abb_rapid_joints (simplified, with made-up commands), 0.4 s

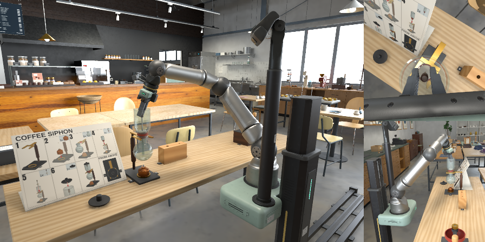R joints 3 43 93 80 -59 84 44, 440 420 327, 30 23 -93, 62 -79 1, 21. Torso joints 377. Base. Camera -537 963 525, 76 -62 -21, -63 -78 1
MoveAbsJ [2.8,42.9,93.0,79.6,-59.3,83.7,43.7], v10, fine, tool0;
g_MoveTo 20.5;
Set_torso [376.7];
Set_base [0.0,0.0,0.0];

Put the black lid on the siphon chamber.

MoveAbsJ [-0.1,40.0,94.4,73.2,-57.5,89.5,42.2], v150, fine, tool0;
Set_base [0.0,-0.2,0.0];
